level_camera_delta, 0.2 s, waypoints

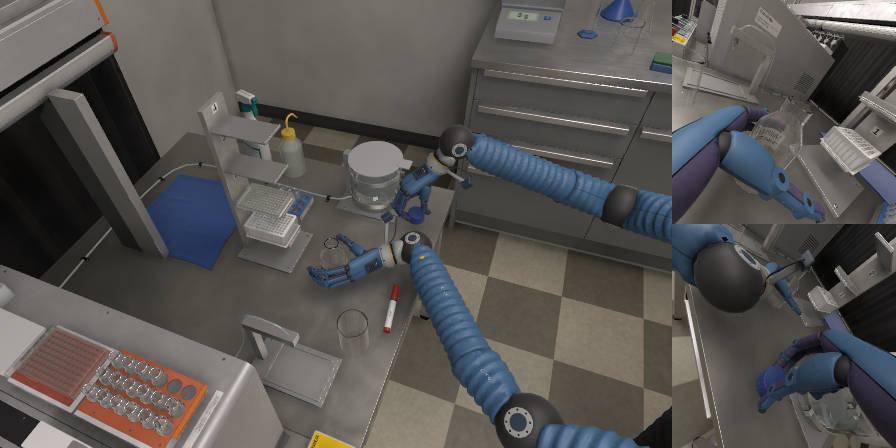R 151 952 899, 0 100 0, -98 0 -20, 44, tips 14 7 144, 23 67 143, 6 67 143, -10 36 58. L -101 958 773, -82 26 51, 53 0 85, 116, tips 15 27 138, 23 -106 142, 6 -106 142, -11 -107 137. Camera 1016, -6 74 68, 100 8 0

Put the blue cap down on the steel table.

R502527499500500500484t502535501i498481494m499479491r500499500 L499500500t500499501i500500500m500500500r500500500
